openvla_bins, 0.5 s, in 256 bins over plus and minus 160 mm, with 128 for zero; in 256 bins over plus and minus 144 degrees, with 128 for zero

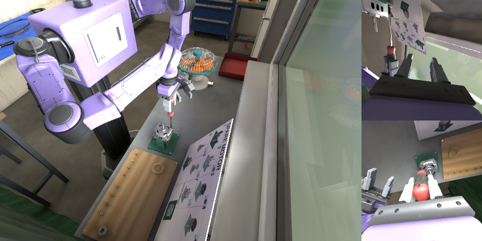R -44 -61 744, -1 65 76, -39 70 -60, 33. L 18 -112 859, 43 73 -53, 90 -32 30, 46. Base. Camera 755, 1 -65 -76

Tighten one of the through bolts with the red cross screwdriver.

128 130 127 128 95 90 1 128 128 128 128 128 128 125 128 128 128
